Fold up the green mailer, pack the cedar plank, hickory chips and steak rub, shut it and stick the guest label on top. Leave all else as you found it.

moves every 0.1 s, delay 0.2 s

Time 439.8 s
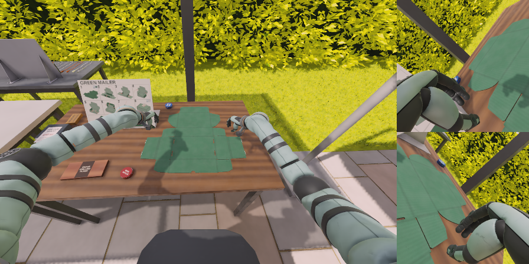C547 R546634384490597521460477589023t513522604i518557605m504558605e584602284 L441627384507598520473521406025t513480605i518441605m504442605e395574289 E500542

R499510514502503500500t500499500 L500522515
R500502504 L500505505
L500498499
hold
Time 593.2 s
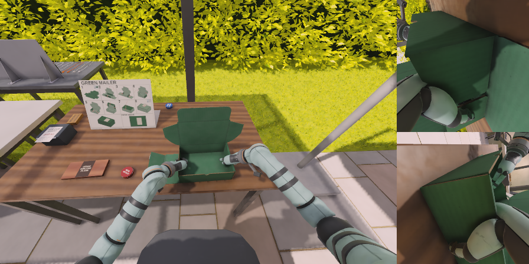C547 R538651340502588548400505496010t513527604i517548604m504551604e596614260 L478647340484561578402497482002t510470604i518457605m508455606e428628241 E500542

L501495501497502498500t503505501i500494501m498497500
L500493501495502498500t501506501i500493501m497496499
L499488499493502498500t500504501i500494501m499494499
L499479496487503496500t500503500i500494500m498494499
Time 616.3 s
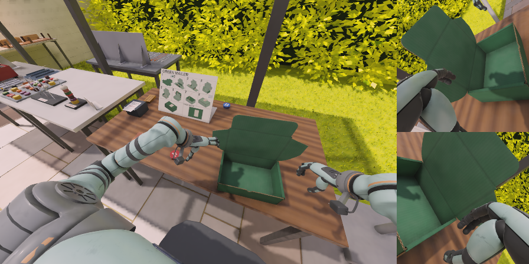C546 R585611296500600505493495600039t513514604i518565606m504565605e619594209 L501612326508600504410509458080t513530590i518392591m504391592e413604303 E526542

L474501515500493500500t500490508i500510508m500511509
L459502525500489501500t500489509i500511509m500511509e472494481
L453503528500487501500t500495504i500502501m500500499e472494479
L453503528500487500500t500505496i500501500m500501500e474493479
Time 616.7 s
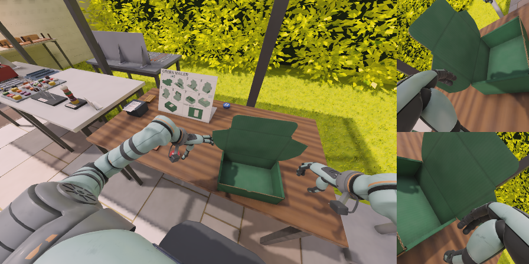C546 R585611296500600505493495600039t513514604i518565606m504565605e619594209 L494613331508600504413509452080t513525595i518396595m504397597e408603300 E526542

L453503529500488501500t500503498i500503502m500503502e478494481
R500498499 L453502529500488501500t500500499e483494482
L454503529500487501500m500503502e486495484
L454503529501487501500t500497502e489495487
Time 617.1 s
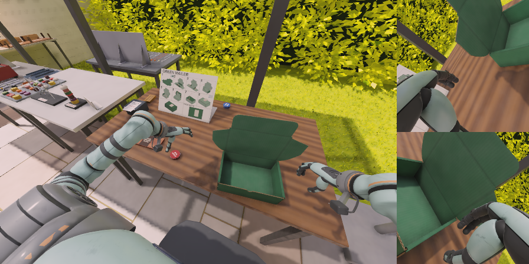C546 R585611296500600505493495600039t513514604i518565606m504565605e619594209 L474614344506600504423508437080t513525595i518400598m504400599e398600291 E526542

L453503529501487501500t500496503i500502501m500501500e491496490
L453502529500487501500t500491504i500507503m500504501e493497494
L454503529500487501500t500499501i500499500m500499500e496497497
L454503529500487501500t500501500i500498499m500499500e497497499
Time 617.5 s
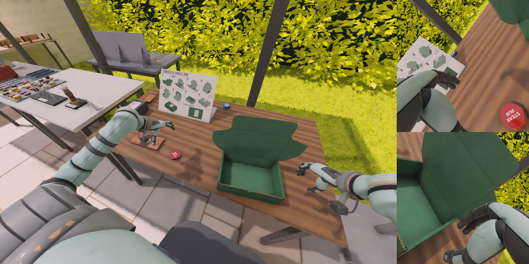C546 R585611296500600505493495600039t513514604i518565606m504565605e619594209 L454616357505600505436507423080t513520598i518403600m504402600e392598285 E526542

R500499499 L453502529500487501500e499497502
L454503528500487501500e501498505
L456504527500488501500
L461508524500489501500
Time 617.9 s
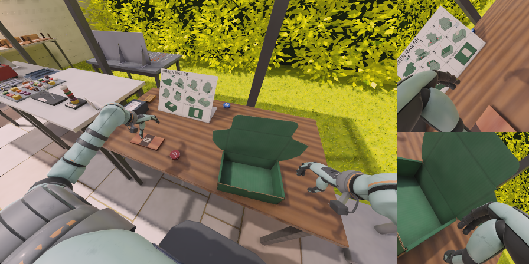C546 R585611296500600505493495600039t513514604i518565606m504565605e619594209 L433618370504600505452506412080t513519599i518403600m504402601e390596284 E526542

L471516518501492501500
L482525511501495501500
L493532504
L499530500
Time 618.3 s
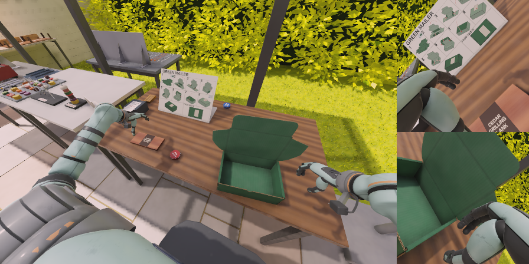C546 R585611296500600505493495600039t513514604i518565606m504565605e619594209 L418624380503600505464506407080t513519599i518403599m504402601e392596287 E526542

L501517499
hold
hold
hold
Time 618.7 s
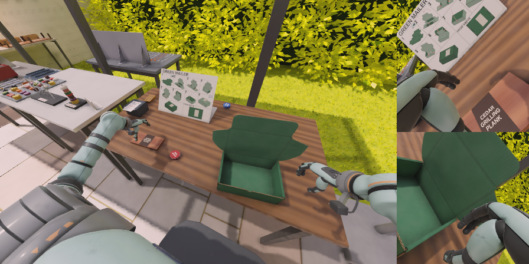C546 R585611296500600505493495600039t513514604i518565606m504565605e619594209 L417634380502600505465506406080t513519599i518403599m504402601e395601286 E526542

hold
hold
L500497499
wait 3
L500515500
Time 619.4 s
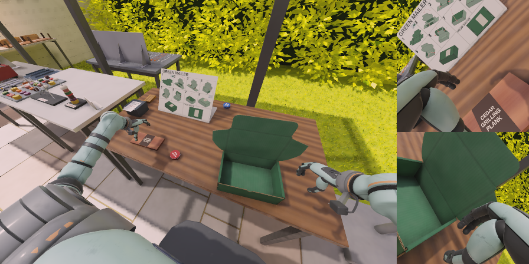C546 R585611296500600505493495600039t513514604i518565606m504565605e619594209 L417634380502600505465506406080t513519599i518403599m504402601e395601286 E526542

L500531502e514515500
L500534502
L500530501
L500524500
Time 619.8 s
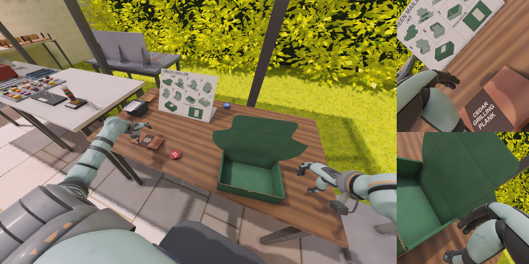C546 R585611296500600505493495600039t513514604i518565606m504565605e619593209 L417643381502600505465506406080t513519599i518403599m504402601e398604286 E526542

L500518499
L500509498
hold
L500499499
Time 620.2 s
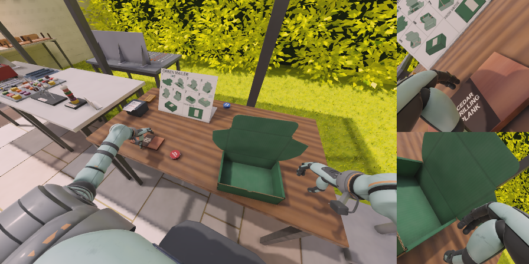C546 R585610296500600505493495600039t513514604i518565606m504565605e619593209 L417653382502600505465506406080t513519599i518403599m504402601e402607286 E526542

Lt500496502i500503502m500503502
Lt500494503i500505503m500505503
Li500506503m500505503
Lt500495502i500506503m500505502
Lt500494503i500505503m500505502
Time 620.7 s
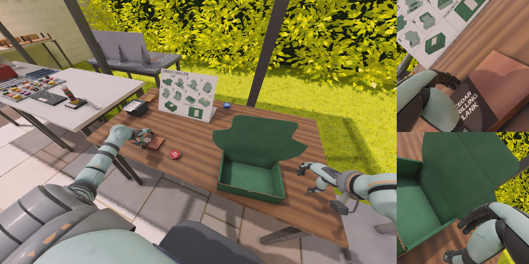C546 R585611296500600505493495600039t513514604i518565606m504565605e619593209 L417654382502600505465506406080t513517600i518405601m504404602e402608285 E526542

Li500504502m500505501
Lt500494502i500499500m500504501
Lt500498501i500501500m500499500
Lt500491503i500506502m500501500
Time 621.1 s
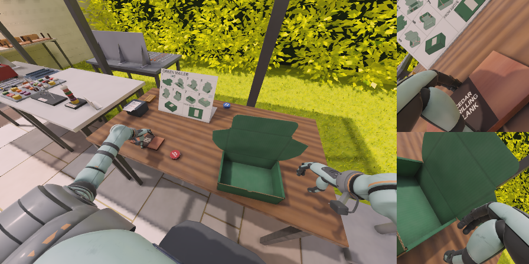C546 R585611296500600505493495600039t513514604i518565606m504565605e619593209 L417653382502600505465506406080t512513602i518410604m504410605e402608286 E526542

Lt501483504i500512504m500504501
Lt501477505i500514504m500506501
hold
Lt501478504i499514503m500507501
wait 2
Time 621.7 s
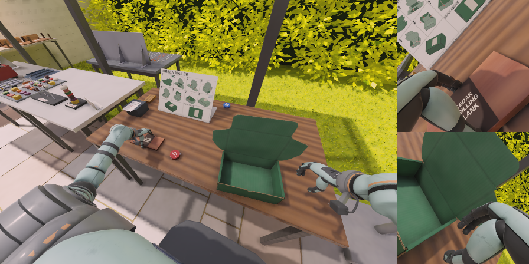C546 R585611296500600505493495600039t513514604i518565606m504565605e619594209 L417653382502600506465506406080t513511603i518411604m504411605e402608286 E526542

hold
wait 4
L500491499
L500480499
L500469499
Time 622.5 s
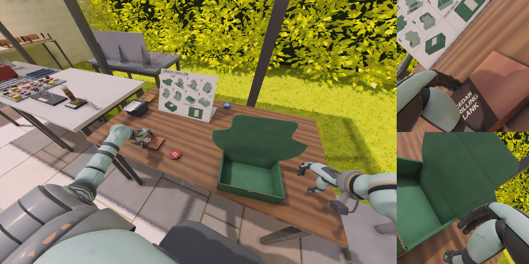C546 R585611296500600505493495600039t513514604i518565606m504565605e619594209 L417653382502600505465506406080t512511603i517411604m504412605e402608286 E526542

L500460499
L500451499t500479504i500515504
L500445499e487481507
L500443499
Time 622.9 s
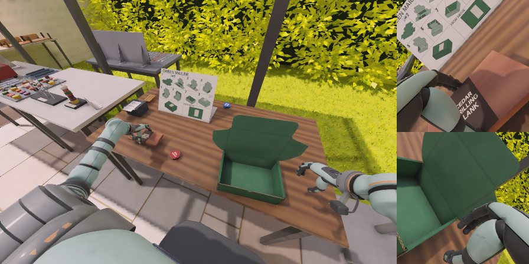C546 R585610296500600505493495600039t513514604i518565606m504565605e619593209 L417641381502600506465506406080t513511603i517411604m504411605e398604286 E526542

L500442499
L500442499
L500442499
L501442498e491469513
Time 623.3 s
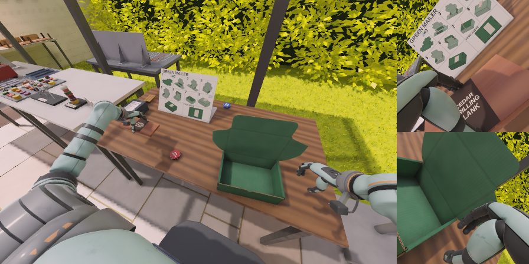C546 R585611296500600505493495600039t513514604i518565606m504565605e619594209 L417618382502600506466506406080t513511603i518412604m504412605e391594289 E526542

L501442498500499500500e493468513
L501444498
L503446497
L510452494
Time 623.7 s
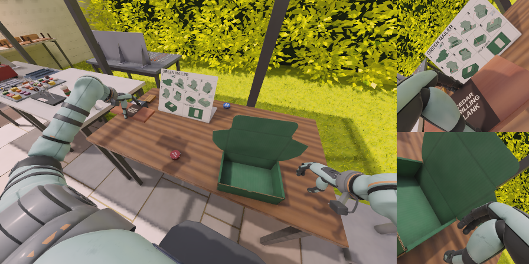C546 R585611296500600505493495600039t513514604i518565606m504565605e619594209 L417593381502600506466506406080t512511603i518412604m504412605e386580294 E526542

L517461491500499500500
L527471486
L534480482e500483504
L542488479e501486504
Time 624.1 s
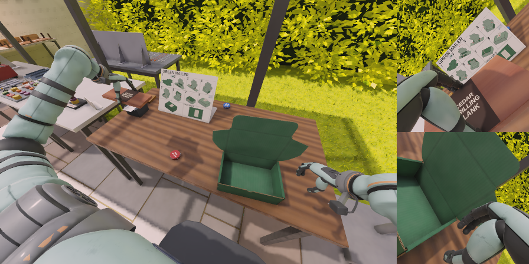C546 R585611296500600505493495600039t513514604i518565606m504565605e619594209 L421573380501600506467506406080t512511603i518412604m504412605e384565297 E526542

L548495476500499499500e502484505
L550497474
L551499474
L552498474e510473513
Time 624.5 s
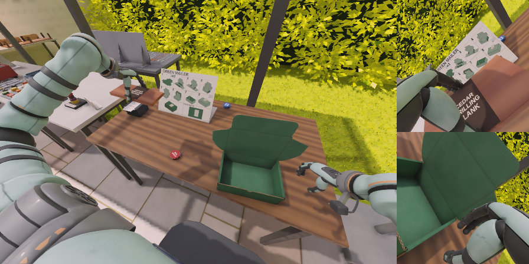C546 R585610296500600505493495600039t513514604i518565606m504565605e619593209 L439568371501600506468506405080t512511603i518412605m504412605e384557299 E526542

L551498474500500499500e516482520
L551498474e522495528
L551499474500500499500e530505535
L552498475500500499500e537506538
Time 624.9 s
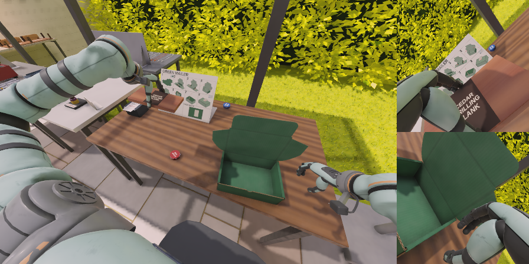C546 R585610296500600505493495600039t513514604i518565606m504565605e619594209 L461568360501600506469506405080t512511603i518412605m504412605e388546304 E526542

L552498475e544504538
L551497474500500499500e548500535
L551498474
L551497474
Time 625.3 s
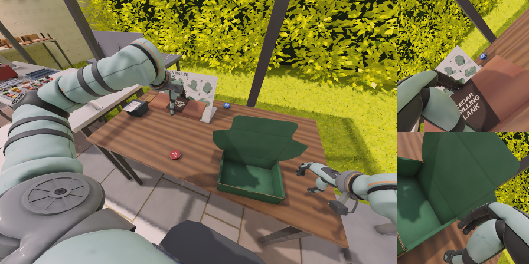C546 R585611296500600505493495600039t513514604i518565606m504565605e619594209 L483568349501600506470506405080t512511603i518412605m504412605e404547320 E526542

L550497473500499499500
L550498474e559486516
L550498474e560489511
L550498474
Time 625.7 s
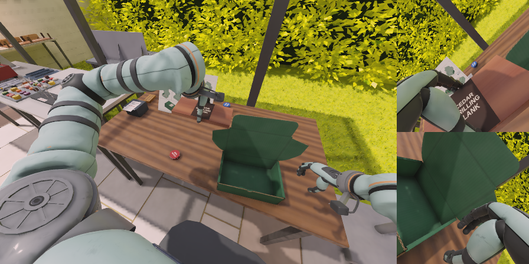C546 R585610295500600505493495600039t513514604i518565606m504565605e619593209 L505568338501600506471506405080t512511603i518412605m504412605e427542331 E526542

L549498475499500499500
L548499475499499499500e557489495
L547501476e553493492
L541507478500500499500e546501491
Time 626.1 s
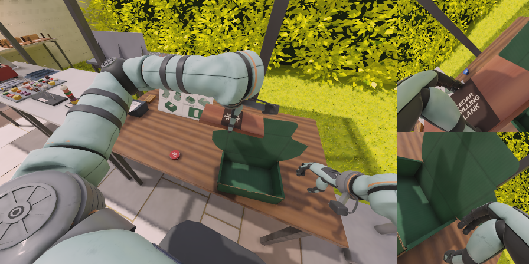C546 R585611296500600505493495600039t513514604i518565606m504565605e619594209 L527568328501600506471506404080t512511603i518412605m504412605e452535334 E526542

L533515482500500499500e537510492
L524526487e527520495
L515534492e519528497
L507544496499499499500e511538500
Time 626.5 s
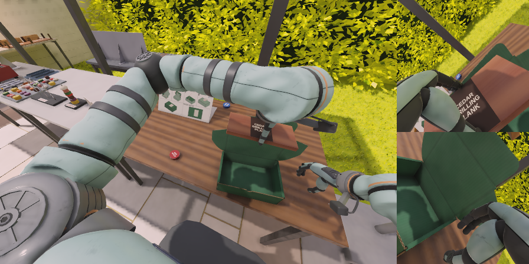C546 R585611296500600505493495600039t513514604i518565606m504565605e618594209 L545572318500600506472506404080t512511603i518412605m504412605e473534330 E526542

L502550498e505544501
L499553499e500546500
L498554500500499499500e498546498
L498554499e497545495
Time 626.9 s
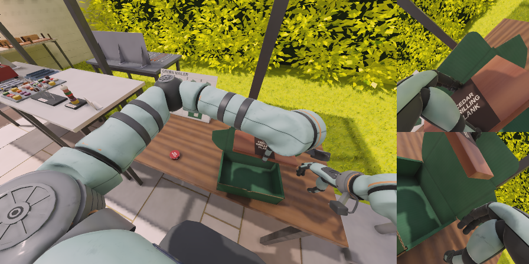C546 R585611296500600505493495600039t513514604i518565606m504565605e618594209 L551591316501600505473505404080t512511603i518412605m504412605e479548329 E526542

L498550499
L498530499
hold
hold
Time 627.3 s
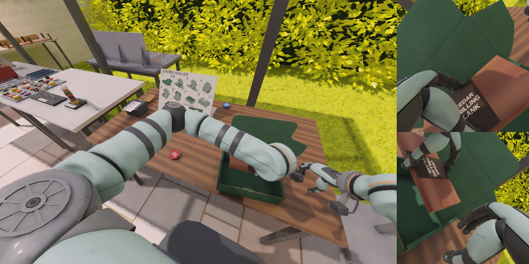C546 R585611296500600506493494600039t513514604i518565606m504565605e618594209 L551615316501600505474505404080t512511603i518412605m504412605e479567327 E526542

L499498499
L499502500
L499518501
L500535502
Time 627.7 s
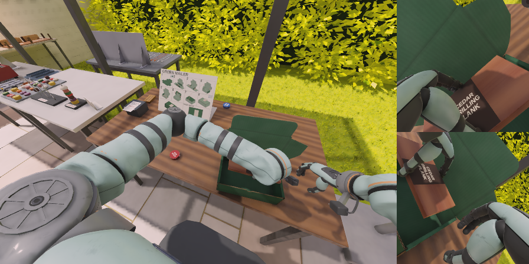C546 R585611296500600505493495600039t513514604i518565606m504565605e618594209 L550618316501600505474506404080t512511603i518412605m504412605e478569327 E526542

L500541503
L499538503
L499535502
L499533501
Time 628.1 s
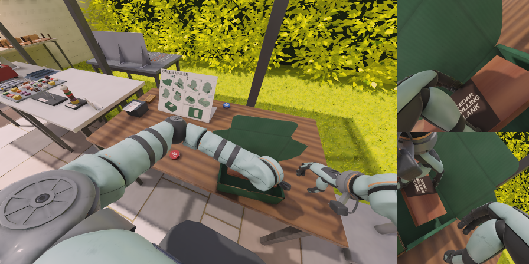C546 R585611296500600505493495600039t513514604i518565606m504565605e618594209 L551631317501600505474505404080t512511603i518412605m504412605e478577324 E526542

L499529501
L499525501
L499518501e502506496
L499511500e502502498
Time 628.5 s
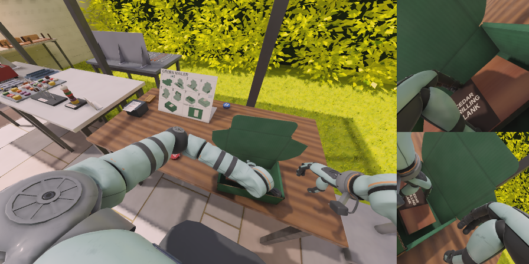C546 R585611296500600505493495600039t513514604i518565606m504565605e618594209 L551646318501600505474505404080t512511603i518412605m504412605e477585321 E526542

L498505500
hold
hold
L499500500
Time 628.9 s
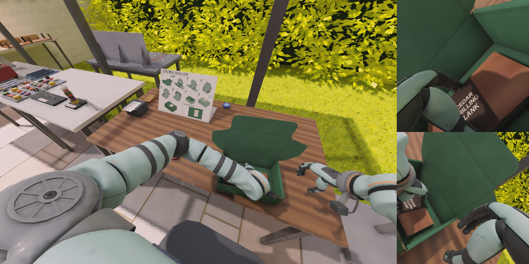C546 R585611296500600506493494600039t513514604i518565606m504565605e619594209 L551652318502600506474506404080t512511603i518412604m504412605e478587319 E526542

Lt500484504i499510503m500505501
Lt500495501i500503501m500502500
Lt501500500i500499500m500499500
Lt500501500i500499500m500498500
Li500498499m500498499
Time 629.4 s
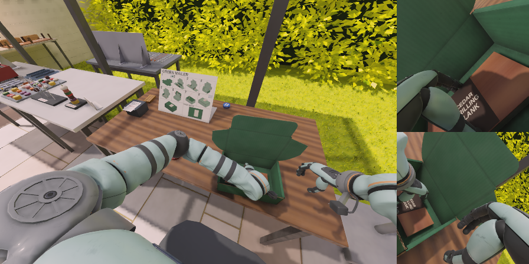C546 R585611296500600505493495600039t513514604i518565606m504565605e619594209 L551652319502600506474506404080t512513602i518411604m504412605e478587320 E526542

Lt500502499i500498499m500497499
Lt500505497i500493496m500494497
Lt500506496m500494497
Lt500502498i500496497
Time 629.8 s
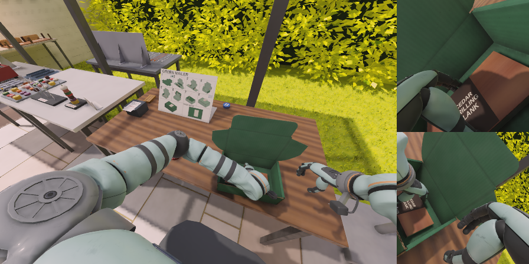C546 R585611296500600505493495600039t513514604i518565606m504565605e618594209 L551652318501600506474506404080t512515602i518409603m504409605e478587319 E526542

Lt501500499i500499499
Lt501499501
hold
hold
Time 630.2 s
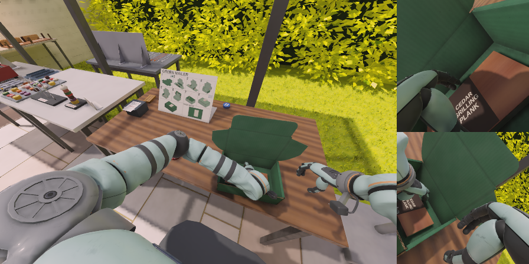C546 R585611296500600505493495600039t513514604i518565606m504565605e618594209 L551652318501600505474506404080t513518599i518404600m504403602e478587319 E526542

Lt499499500
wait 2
L498496499
L498480498
L498463498
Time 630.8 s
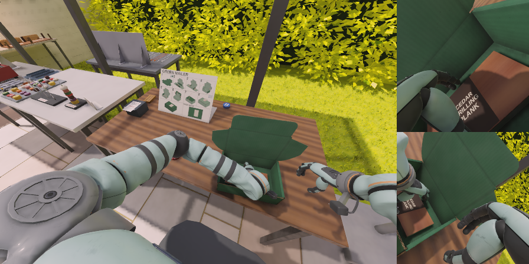C546 R585611296500600505493495600039t513514604i518565606m504565605e618594209 L551652318501600505474506404080t513517600i518404600m504403602e478587319 E526542

L498456497e500481510
L498455497e502478510
L499453496e503477509
L497452496
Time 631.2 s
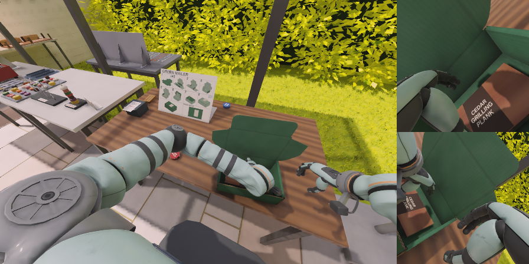C546 R585611296500600505493495600039t513514604i518565606m504565605e619594209 L551640318502600505474506404080t513517600i518404600m504403602e477582323 E526542

L486458496500502500500
L473466496500505500500
L459477496500507501500
L450484497500509501500t500503498i500497498m500497497
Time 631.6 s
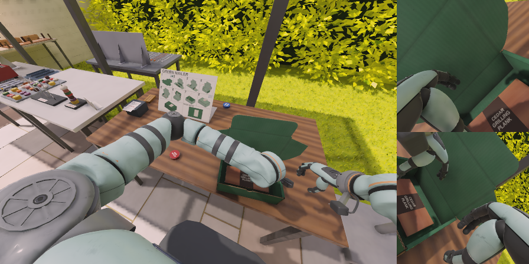C546 R585611296500600506493494600039t513514604i518565606m504565605e618594209 L548620316502600505473506404080t513517600i518404600m504403602e475572327 E526542

L447489501500512501500t501507496i500494496m500494495
L448492505499514501500t500506496m500494496
L449494512499517501500t500504497
L449496518500519501500
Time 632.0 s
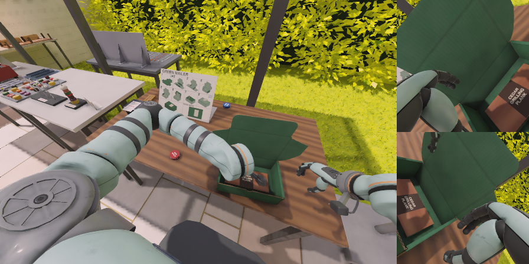C546 R585611296500600506493494600039t513514604i518565606m504565605e619594209 L529612315503600506459506409080t513520598i518401598m504401599e456567333 E526542

L450497522500520500500
L451497523499521500500
L452497524500522501500
L456497522500521500500
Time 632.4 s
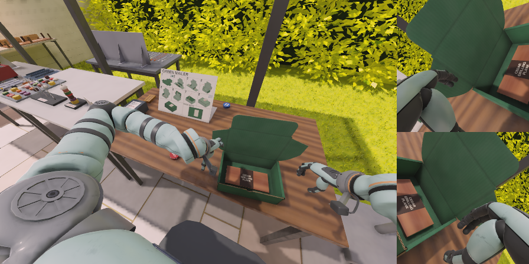C546 R585611296500600506493494600039t513514604i518565606m504565605e619594208 L508611323504600504436505423080t512524595i518398596m504397597e421563329 E526542

L473497514500513500500
L491498505
hold
hold
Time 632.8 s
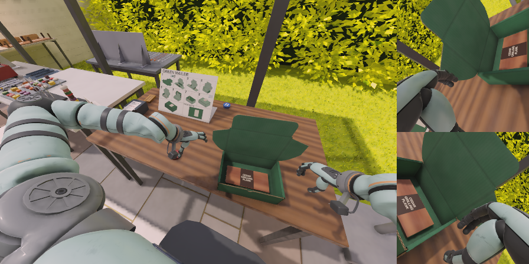C546 R585610296500600506493494600039t513514604i518565606m504565605e619594209 L491610332504600503417505444080t512523595i518398596m504397597e398549315 E526542

hold
hold
L499498498
L499499498
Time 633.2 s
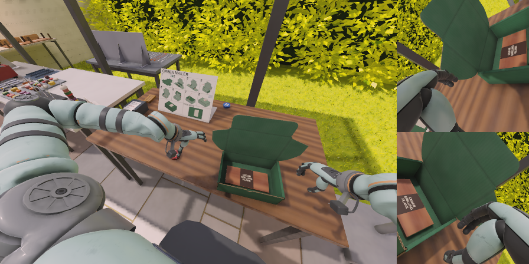C546 R585611296500600505493495600039t513514604i518565606m504565605e619594209 L490610332504600503417505444080t512523595i518398596m504397597e397549315 E526542

hold
hold
hold
B500502499
